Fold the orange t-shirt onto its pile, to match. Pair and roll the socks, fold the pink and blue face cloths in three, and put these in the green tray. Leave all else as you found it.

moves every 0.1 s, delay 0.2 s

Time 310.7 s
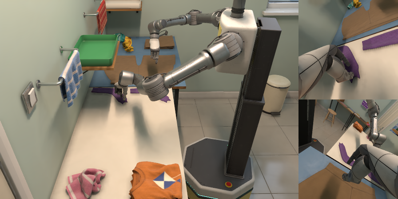C535 R518707672500600500496500400022t514524634i516578636m507547580r489543572e593652737 L461740604500600500550500413012t515469634i517429636m507453580r489457572e512662508

L501500500
L501499499
L501500499
L501501499
hold
L501502499i500501500
Lt501494499i501506499m500500499r500500499
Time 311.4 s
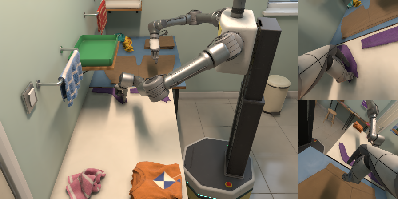C535 R518707672500600500496500400022t514524634i516578636m507547580r489543572e593652737 L461743605500600500550500413012t515469634i516430635m507453580r489457572e512664509

Lt501488497i502512497m500500497r500500497
Lt501484496i502515495m500500496
Lt501488496i502512496r500500497
L501501499t500493498i501506498m500500497r500500497
Lt500494498m500500497r500500497
L502501499t500493498i501506498m500500497r500500497
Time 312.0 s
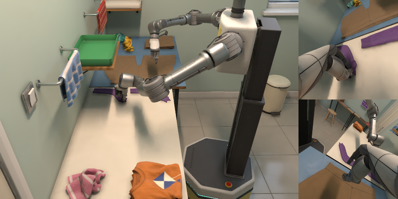C535 R518707672500600500496500400022t514524634i516578636m507547580r489543572e593652737 L461743605500600500550500413000t517458632i519442632m507453576r489457568e513664509

Lt500493498i501507498m500500497r500499497
L501502499t500493498m500500497r500499497
Lt500493498m500500497r500499497
Lt500494499i500505499m500500497
Lt500492498i501507498m500499498r500499498
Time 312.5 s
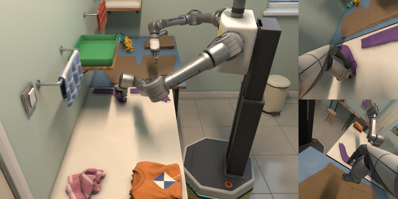C535 R518706672500600500496500400022t514524634i516578636m507547580r489543572e593652737 L461743605500600500550500413000t517458632i519442633m507453571r489456563e513664509

Lt500491497i501508497m500499498
Lt500490497i501509497m500499499r500498499
L501502499t500490497m500499499
Lt500490497
Lt501489496
Lt501489496i502509496
Lt501489496
Lt501489496
L501501499t500489496
Lt500489497
L501502499t500489497
Lt500489496
Lt500490496
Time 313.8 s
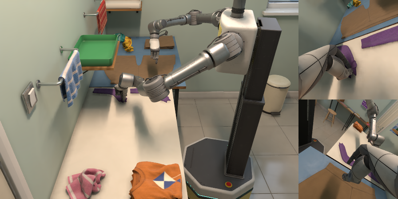C535 R518707672500600500496500400022t514524634i516578636m507547580r489543572e593652737 L461743605500600500550500413000t517457633i519442634m507451568r489453560e513664509

Lt500490496
Lt500490496
Lt500489496
L501492501500499500500t500489496
L503480505500498500500t500489496
L503470509500496500500t500489496
L504466510500496500500t500489496
L504466509501495501500t500489496
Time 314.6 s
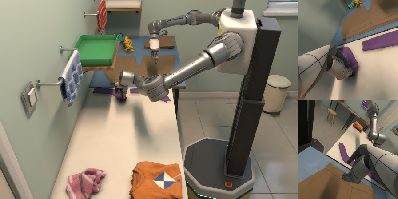C535 R518707672500600500496500400022t514524634i516578636m507547580r489543572e593652737 L461738606500600500552500414000t517457633i519442633m507451568r489453560e512663509

L506469508502494502500t500489496
L507472508503494502500t500489496
L507473507504494503500t500489496
L507473507504494503500t500489496
L508473508504493503500t500489496e500499500
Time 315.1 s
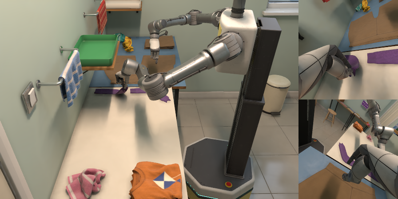C535 R518707672500600500496500400022t514524634i516578636m507547580r489543572e593652737 L463722611497600503560504420000t517457633i519442633m507451568r489453560e511660507

L508473508504493503500t500489496
L507473508504494503500t500489496
L508474508503494503500t500489496
L508475509503494503500t500489496
L509476510502494503500t500489496
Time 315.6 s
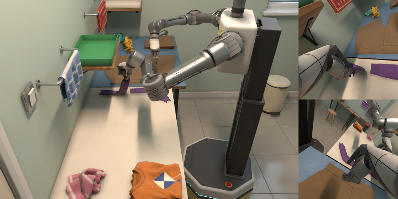C535 R518707672500600500496500400022t514524634i516578636m507547580r489543572e593652737 L466708616491599510569513429000t517457633i519442633m507451568r489453560e512660506

L509476510502494503500t500489496
L509475510502494503500t500489496
L509476509502494502500t500489496
L509476509502495502500t500489496
L509476509502495503500t500489496e494495513
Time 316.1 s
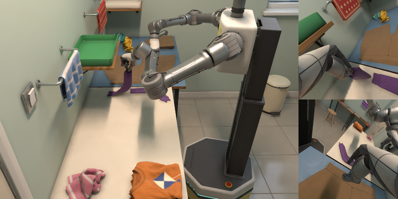C535 R518707673500600500496500400022t514524634i516578636m507547580r489543572e593652737 L470695621484598512576520438000t517457633i519442633m507451568r489453560e511661510

L508475509502494503500t500489496e493493514
L508473509502494502500t500489496
L508470509501494502500t500489496
L507469508501494502500t500489496
L506476506501495502500t500489496
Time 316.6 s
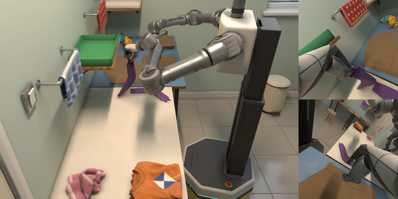C535 R518707673500600500496500400022t514524634i516578636m507547580r489543572e593652737 L474682626479597514581525447000t517457633i519442633m507451568r489453560e508658517

R501499499 Lt500489496
L501497499t500489496
Lt500489496
Lt500489496
Lt500489496
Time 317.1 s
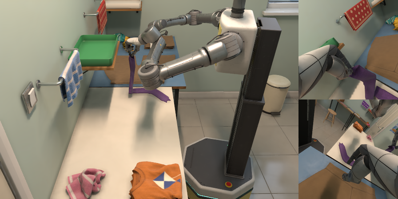C535 R518707673500600500496500400022t514524634i516578636m507547580r489543572e593652737 L476675629476596514583527452000t517457633i519442633m507451568r489453560e506655523

Lt500489496
Lt500489496
Lt500489496
Lt500489496
Lt500489496
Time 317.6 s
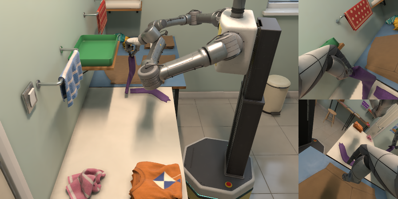C535 R518707673500600500496500400022t514524634i516578636m507547580r489543572e593652737 L476675629476596514583527451000t517457633i519442633m507451568r489453560e506655523

Lt500489496
Lt500489496
Lt500489496
Lt500489496
Lt500489496
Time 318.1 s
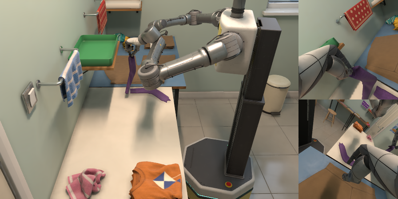C535 R518707673500600500496500400022t514524634i516578636m507547580r489543572e593652737 L476675629476596514583527451000t517457633i519442633m507451568r489453560e506655523

Lt500489496
Lt500489496
Lt500489496
Lt500489496
Lt500489496
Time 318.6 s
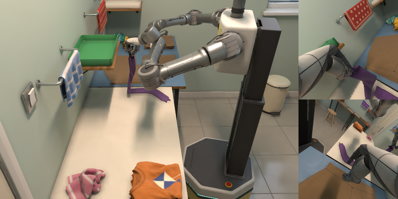C535 R518707673500600500496500400022t514524634i516578636m507547580r489543572e593652737 L476675629476596514583527451000t517457633i519442633m507451568r489453560e506655523

Lt500489496
Lt500489496
Lt500489496
Lt500489496
Lt500489496
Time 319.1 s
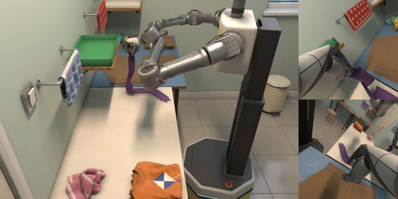C535 R518707673500600500496500400022t514524634i516578636m507547580r489543572e593652737 L476675629476596514583527451000t517457633i519442633m507451568r489453560e506655523

Lt500489496
Lt500489496
Lt500489496
Lt500489496
Lt500489496
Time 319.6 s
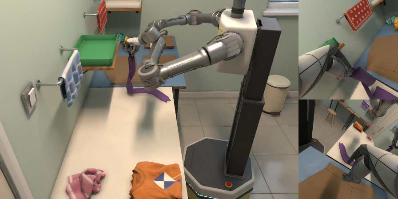C535 R518707673500600500496500400022t514524634i516578636m507547580r489543572e593652737 L476675629476596514583527451000t517457633i519442633m507451568r489453560e506655523

Lt500489496
Lt500489496
Lt500489496
Lt500489496
Lt500489496
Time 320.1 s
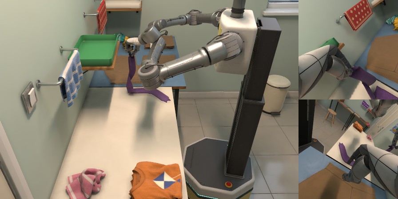C535 R518707673500600500496500400022t514524634i516578636m507547580r489543572e593652737 L476675629476596514583527451000t517457633i519442633m507451568r489453560e506655523

Lt500489496
Lt500489496
Lt500489496
Lt500489496
Lt500489496
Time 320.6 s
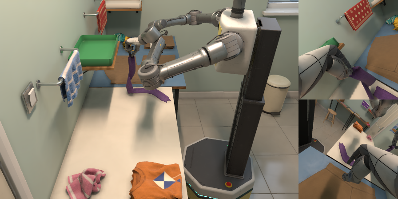C535 R518707673500600500496500400022t514524634i516578636m507547580r489543572e593652737 L476675629476596514583527451000t517457633i519442633m507451568r489453560e506655523

Lt500489496
Lt500489496
Lt500489496
Lt500489496
Lt500489496
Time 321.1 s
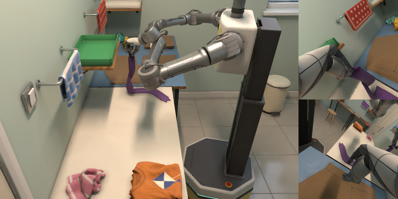C535 R518707673500600500496500400022t514524634i516578636m507547580r489543572e593652737 L476675629476596514583527451000t517457633i519442633m507451568r489453560e506655523

Lt500489496
Lt500489496
Lt500489496
Lt500489496
Lt500489496
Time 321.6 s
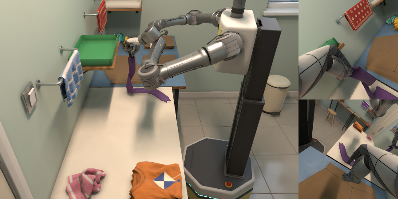C535 R518707673500600500496500400022t514524634i516578636m507547580r489543572e593652737 L476675629476596514583527451000t517457633i519442633m507451568r489453560e506655523

L501499499500501500500t500489496
L501498499499504500500t500489496
L501498499497508500500t500489496
L501498499496511500500t500489496
L500498500497512500500t500489496
L500498500497512500500t500489496e498488493
L500498499497511500500t500489496
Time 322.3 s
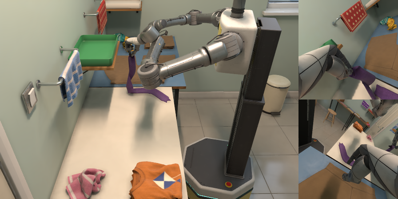C535 R518707673500600500496500400022t514524634i516578636m507547580r489543572e593652737 L476674629478597512578525442000t517457633i519442633m507451568r489453560e505653521

L501498500496511500500t500489496
L501498500496511500500t500489496
L501498500497511499500t500489496
L501498500497512499500t500489496
L500498500496512500500t500489496
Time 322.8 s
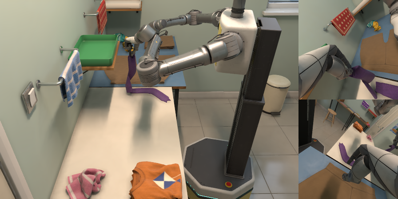C535 R518707673500600500496500400022t514524634i516578636m507547580r489543572e593652737 L475674629480597510564521426000t517457633i519442634m507451568r489453560e504647518

L500498499496511500500t500489496
L501498499497511500500t500489496
L501498500497511500500t500489496
L501498500497511500500t500489496
L501498500496511500500t500489496
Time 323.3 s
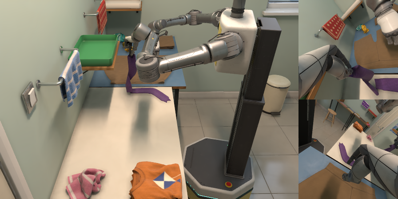C535 R518707673500600500496500400022t514524634i516578636m507547580r489543572e593652737 L475674630482598507547515413000t517457633i519442633m507451568r489453560e503641516

L501498500497512500500t500489496
L501499500498512500500t500489496
L502499499498512501500t500489496
L502499499498512501500t500489496
L502499499499513501500t500489496e499490500
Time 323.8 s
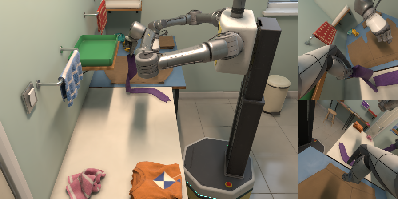C535 R518707673500600500496500400022t514524634i516578636m507547580r489543572e593652737 L475673630483598505527510404000t517457633i519442633m507451568r489453560e503635516

L502499500499513501500t500489496
L502500500498512501500t500489496
L501500499498512501500t500489496
L502499499499512501500t500489496
L502499499499512502500t500489496
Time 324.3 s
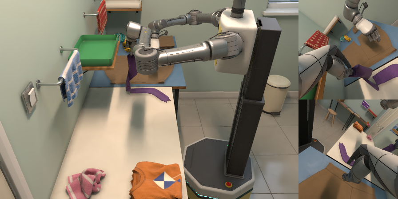C535 R518707673500600500496500400022t514524634i516578636m507547580r489543572e593652737 L476674631482598506505507400000t517457633i519442634m507451568r489453560e502631516

L502499499498512501500t500489496
L502499500498513501500t500489496
L502499500498513501500t500489496
L502500500498512501500t500489496
L502500500498512501500t500489496
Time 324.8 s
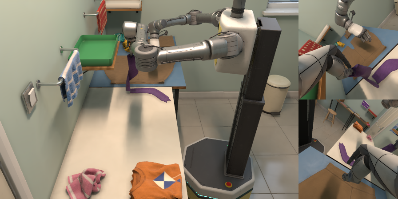C535 R518707673500600500496500400022t514524634i516578636m507547580r489543572e593652737 L476674631481598507482504402000t517457633i519442634m507451568r489453560e501628518

L502499500498512501500t500489496
L501499499499507501500t500489496
Lt500489496
L501499498500500500500t500489496
Lt500489496
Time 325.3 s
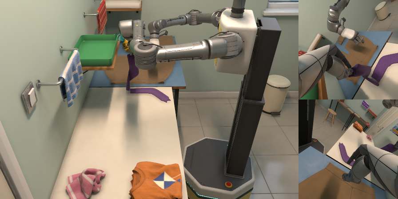C535 R518707673500600500496500400022t514524634i516578636m507547580r489543572e593652737 L477674631481598508462500407000t517457633i519442634m507451568r489453560e501627522

Lt500489496
Lt500489496
Lt500489496
Lt500489496
Lt500489496
